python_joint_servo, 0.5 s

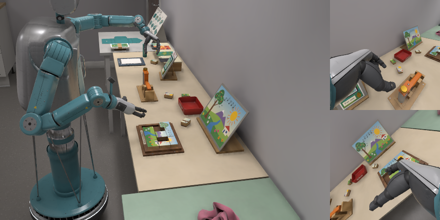R joints -21 25 28 142 55 -63 80, 386 -274 156, 44 82 -37, 71 -56 -41, 96, tips 15 -12 123, 21 106 124, 4 106 125. L joints 87 63 -78 84 119 -54 3, 557 272 230, -19 -54 -82, -94 34 0, 35, tips 15 -12 124, 15 -81 125, 6 -43 74. Torso joints 296. Base. Camera 243 -1608 842, 19 86 -47, 98 -20 3
right.servo_j([-0.371, 0.428, 0.488, 2.476, 0.964, -1.098, 1.391])
right.gripper.move(0.096)
right.move_thumb(0.015, -0.012, 0.123)
right.move_index(0.021, 0.106, 0.124)
right.move_middle(0.004, 0.106, 0.125)
left.servo_j([1.527, 1.097, -1.362, 1.471, 2.070, -0.945, 0.047])
left.gripper.move(0.035)
left.move_thumb(0.015, -0.012, 0.124)
left.move_index(0.015, -0.081, 0.125)
left.move_middle(0.006, -0.043, 0.074)
torso.move(0.296)
base.move(0.000, 0.000, 0.000)

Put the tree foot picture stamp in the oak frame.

right.servo_j([-0.371, 0.429, 0.488, 2.475, 0.966, -1.098, 1.390])
left.servo_j([1.527, 1.095, -1.362, 1.471, 2.069, -0.944, 0.048])
left.gripper.move(0.034)
base.move(0.024, 0.130, -0.002)
